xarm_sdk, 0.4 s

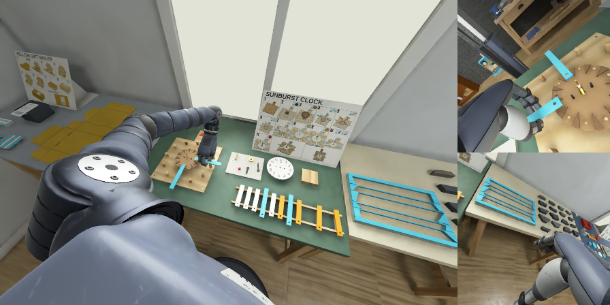R 351 -481 242, 0 0 -100, 100 0 0, 96, tips 15 -12 123, 21 106 124, 4 106 125, -13 107 122, -28 104 102. L 404 427 55, -5 -3 -100, 92 39 -6, 14, tips 15 -32 124, 24 -61 125, 6 -61 126, -10 -42 56, -22 -42 51. Base. Head 39 52. Camera 109 48 704, 48 39 -78, 63 -78 0
right.set_servo_cartesian([351.4, -480.9, 241.7, 180.0, 0.0, 90.0])
right.set_gripper_position(850)
right.move_thumb(15.0, -12.1, 123.0)
right.move_index(21.1, 105.7, 124.2)
right.move_middle(4.0, 106.4, 125.3)
right.move_ring(-12.5, 106.8, 121.6)
right.move_little(-28.2, 104.4, 102.2)
left.set_servo_cartesian([403.7, 427.5, 54.9, -176.8, 0.3, 113.1])
left.set_gripper_position(122)
left.move_thumb(15.2, -32.0, 124.2)
left.move_index(24.2, -60.9, 125.4)
left.move_middle(6.3, -60.7, 125.6)
left.move_ring(-9.6, -42.2, 56.1)
left.move_little(-21.8, -41.7, 50.6)
base.move(0.0, 0.0, 0.0)
head.move(39.1, 51.5)

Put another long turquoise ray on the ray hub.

right.set_servo_cartesian([351.2, -480.8, 241.8, 180.0, 0.0, 90.0])
right.move_thumb(14.9, -12.0, 123.1)
right.move_index(21.1, 105.6, 124.2)
right.move_middle(3.9, 106.3, 125.3)
right.move_ring(-12.6, 106.7, 121.6)
right.move_little(-28.2, 104.3, 102.2)
left.set_servo_cartesian([403.9, 427.6, 48.8, -176.9, 0.2, 112.1])
left.set_gripper_position(2)
left.move_thumb(16.1, -41.1, 121.4)
left.move_index(22.6, -56.4, 123.5)
left.move_middle(6.0, -56.8, 123.3)
left.move_ring(-9.8, -42.0, 56.2)
left.move_little(-21.1, -40.9, 51.0)
